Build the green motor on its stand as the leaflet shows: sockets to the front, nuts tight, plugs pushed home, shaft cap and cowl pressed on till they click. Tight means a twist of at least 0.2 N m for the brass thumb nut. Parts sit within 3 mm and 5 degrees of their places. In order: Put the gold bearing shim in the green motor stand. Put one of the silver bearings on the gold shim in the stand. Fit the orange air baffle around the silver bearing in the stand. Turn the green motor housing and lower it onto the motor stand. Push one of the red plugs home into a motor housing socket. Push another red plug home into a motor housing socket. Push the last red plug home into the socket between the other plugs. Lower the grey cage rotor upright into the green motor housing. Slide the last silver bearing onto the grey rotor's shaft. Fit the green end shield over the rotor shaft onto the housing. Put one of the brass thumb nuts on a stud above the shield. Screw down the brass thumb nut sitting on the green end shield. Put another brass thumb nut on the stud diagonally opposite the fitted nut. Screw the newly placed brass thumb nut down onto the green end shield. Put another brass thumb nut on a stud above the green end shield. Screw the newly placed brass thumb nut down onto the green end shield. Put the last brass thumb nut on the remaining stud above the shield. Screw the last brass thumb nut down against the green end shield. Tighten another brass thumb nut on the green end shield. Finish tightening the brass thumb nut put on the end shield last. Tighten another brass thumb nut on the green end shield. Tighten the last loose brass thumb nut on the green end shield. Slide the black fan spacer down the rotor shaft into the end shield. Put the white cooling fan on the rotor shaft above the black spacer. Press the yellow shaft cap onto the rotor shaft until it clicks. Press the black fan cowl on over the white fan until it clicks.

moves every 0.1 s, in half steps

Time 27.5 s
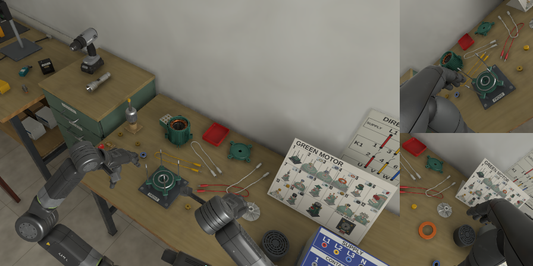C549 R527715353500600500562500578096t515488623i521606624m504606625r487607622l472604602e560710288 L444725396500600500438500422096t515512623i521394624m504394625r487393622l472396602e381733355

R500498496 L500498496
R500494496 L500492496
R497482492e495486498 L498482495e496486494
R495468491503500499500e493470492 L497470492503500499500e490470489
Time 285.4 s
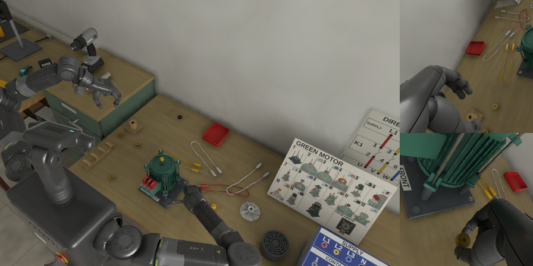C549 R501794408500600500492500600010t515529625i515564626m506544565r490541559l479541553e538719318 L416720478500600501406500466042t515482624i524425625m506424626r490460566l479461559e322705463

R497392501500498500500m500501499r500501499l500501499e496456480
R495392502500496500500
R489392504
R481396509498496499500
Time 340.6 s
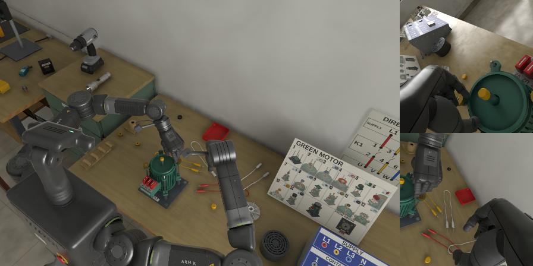C549 R518720406500600500500500600020t515522624i515571625m507544574r490540566l479539560e533698310 L480758441501600501436500577021t515477624i515426626m506457574r490460566l479461560e391716471

L501500527
L532502517
L550500512i500501500
L550498510i499495501e549494478
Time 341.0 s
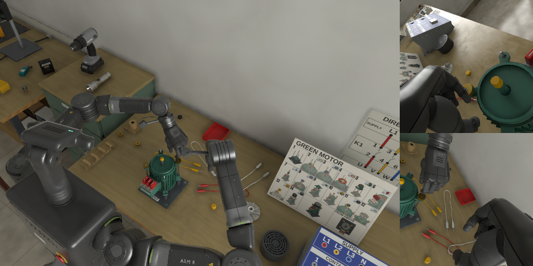C549 R518720406500600500500500600020t515522624i515571625m507544574r490540566l479539560e533698310 L486758446500600500436500577015t515477625i516439623m506457574r490460566l479461560e395717469

L543500493i499490503e542492480
L528498473i499490502
L495498473i500497501
L461498484
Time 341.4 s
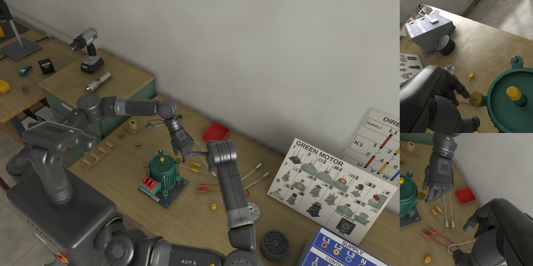C549 R519720406499600500500500600020t515522624i515571625m507544574r490540566l479539560e533698310 L490759441500600501436499577020t515477625i515428626m506457574r490460566l479461560e401716467

L445498490i500501500
L445498490i500504499
L450498504i502511499
L463500523i501514498
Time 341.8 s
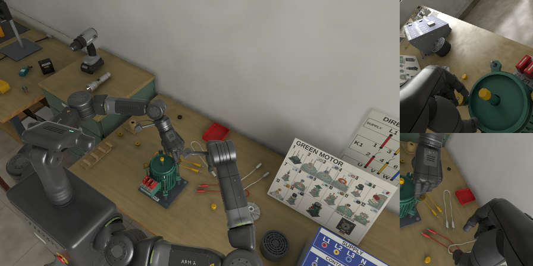C549 R518720406500600500500500600020t515522624i515571625m507544574r490540566l479539560e533698310 L480758441501600501436500577021t514478625i515426626m506457574r490460566l479461560e392716471

L499500526i501510498
L531502518e536496488
L551500512i500501500
L550498510i499496501
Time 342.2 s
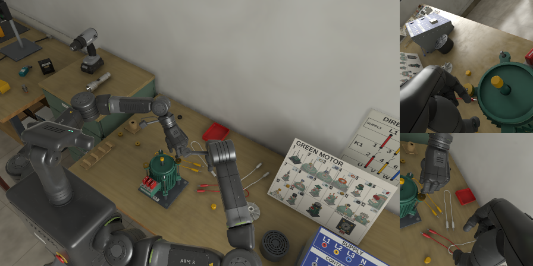C549 R518720407500600500500500600020t515522624i515571625m507544574r490540566l479539560e533698310 L486758445500600500436500577015t515478625i517439623m506457574r490460566l479461560e396716469

L541498492i498490503
L527498475i499491502
L494496475i499496501
L462498483i500499500
